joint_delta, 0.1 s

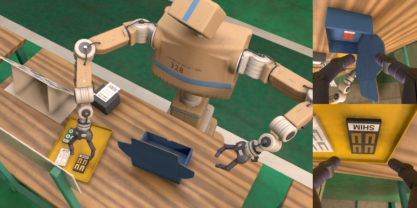R joints 99 39 -121 78 -39 -7 35, 590 -336 922, 52 7 -85, -12 99 1, 73, tips 0 -46 146, 0 44 147. L joints 117 66 -115 106 -43 29 -17, 435 259 1068, 24 -67 -71, 94 33 1, 29, tips 0 23 146, 0 -22 146. Torso joints 528. Base. Camera 1107 272 2333, -53 -23 -81, -40 92 0

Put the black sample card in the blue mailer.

R476485500468518503490496t500503500i500496499 L500500500500500500500499t500501500i500501500 B500500500
